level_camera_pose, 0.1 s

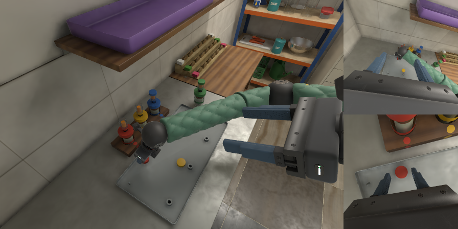R -121 678 402, -29 94 18, 54 0 84, 57. L 116 238 192, -72 47 50, 57 -1 82, 75. Base. Camera 725, -1 73 69, 100 1 0
R470670350471594518554500584057 L529560298428547550557499582075 B500500500

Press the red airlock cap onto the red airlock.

hold
